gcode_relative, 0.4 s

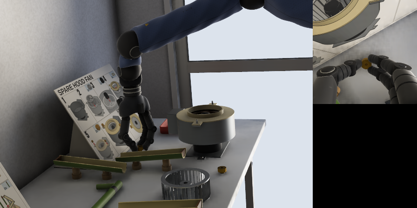R 941 -184 831, -1 -1 -100, -40 -91 1, 13, tips 0 -18 176, 15 16 177, -15 18 178. Base. Camera 38 1237 1412, 48 -84 -26, -87 -48 -9

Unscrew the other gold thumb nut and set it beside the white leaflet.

G91 G1 X-0.3 Y-0.2 Z-8.4 A0.2 B0.0 C1.2 S15.6
M100 (thumb) 0.0 -10.5 3.0
M100 (index) 0.0 8.3 1.9
M100 (middle) 0.0 9.2 2.6
